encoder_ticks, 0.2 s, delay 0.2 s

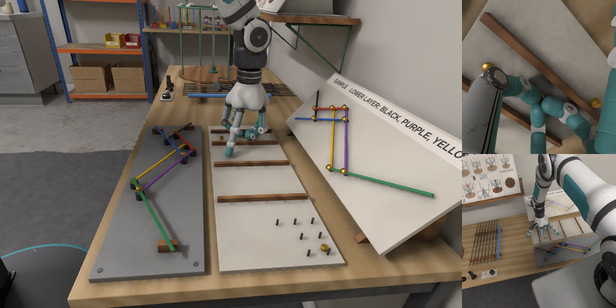R joints -1 69 75 0 35 24, 672 14 3, 0 0 -100, 92 -38 0, 5, tips 0 -11 132, 105 -34 135, 7 8 132, -7 8 132, -105 -34 136. Torso joints 734. Camera 425 -589 320, 29 82 -49, 95 -31 4
2034,2835,2905,2049,2450,2316,5,0,-11,132,105,-34,135,7,8,132,-7,8,132,-105,-34,136,734

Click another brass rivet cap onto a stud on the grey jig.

2035,2801,2931,2049,2458,2315,2,0,-10,130,102,-33,138,6,8,132,-5,7,131,-103,-34,138,734
